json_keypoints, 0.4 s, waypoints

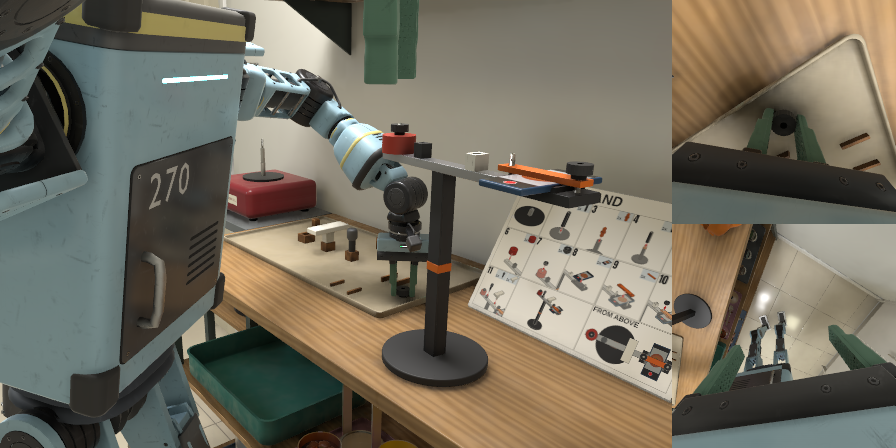R 373 -216 495, 0 0 -100, 0 -100 0, 110. L 310 501 23, 1 0 -100, -99 -10 -1, 28. Base. Camera 432 -654 498, -22 94 -27, 97 23 0
{"right": {"points": [372.9, -216.1, 614.8, 373.1, -151.2, 494.8, 373.3, -281.2, 494.8]}, "left": {"points": [309.4, 500.6, 143.5, 286.2, 498.7, 23.3, 334.0, 503.7, 23.6]}, "base": [0.0, 0.0, 0.000]}

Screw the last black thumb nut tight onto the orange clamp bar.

{"right": {"points": [373.0, -216.3, 614.9, 373.0, -151.3, 494.9, 373.1, -281.3, 494.9]}, "left": {"points": [325.2, 486.2, 202.2, 316.2, 484.9, 82.1, 335.6, 489.6, 82.2]}, "base": [-0.5, 0.4, 0.000]}
